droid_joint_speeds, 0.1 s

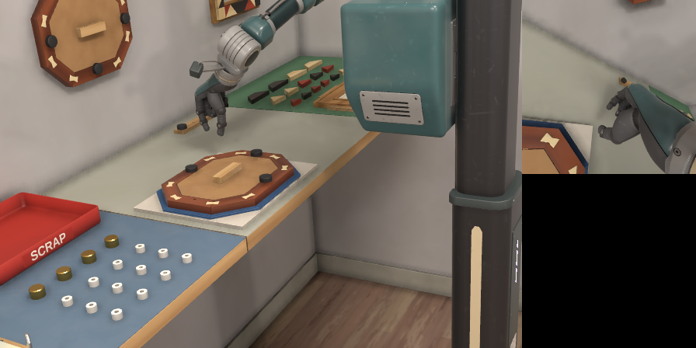R joints 105 39 -119 114 53 -74 105, 550 -111 66, 2 -1 -100, 94 -33 2, 22, tips 15 21 124, 16 73 126, 6 44 74, -10 40 66, -22 39 60. Torso joints 676. Base. Camera -379 1159 577, 50 -78 -38, -86 -50 -9

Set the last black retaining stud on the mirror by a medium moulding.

[-0.04, 0.08, -0.05, -0.77, 0.17, 0.53, -0.69, 0.77, 0.000, 0.000, 0.000, 0.000, 0.000, 0.000, 0.000, 0.000, 0.000, 0.000, 0.000, 0.000, 0.000, 0.000, 0.000, 0.003, 0.000, 0.000, 0.00]
